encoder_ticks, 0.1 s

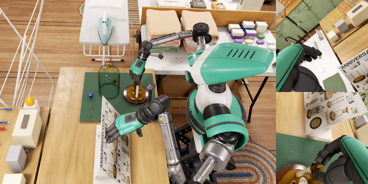R joints 90 106 -96 123 116 -56 -56, 338 -345 188, 1 0 -100, 48 87 0, 16, tips 15 30 125, 24 60 126, 6 61 126, -10 40 66, -21 39 59. L joints 89 53 -36 113 74 -115 45, 437 240 491, 0 0 -100, -100 0 0, 96, tips 15 12 123, 21 -106 124, 4 -106 125, -13 -107 122, -28 -104 102. Torso joints 292. Base. Camera 473 801 1336, -8 -67 -73, -100 4 7
3075,3255,958,3442,3368,1407,1412,16,15,30,125,24,60,126,6,61,126,-10,40,66,-21,39,59,3065,2655,1639,3337,2886,743,2557,96,15,12,123,21,-106,124,4,-106,125,-13,-107,122,-28,-104,102,292,0,0,2048

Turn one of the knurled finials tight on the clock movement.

3106,3272,922,3460,3330,1430,1471,0,15,34,123,23,58,125,6,59,124,-10,40,66,-20,39,59,3061,2657,1638,3340,2885,745,2558,96,15,12,123,21,-106,124,4,-106,125,-13,-107,122,-28,-104,102,294,0,0,2048
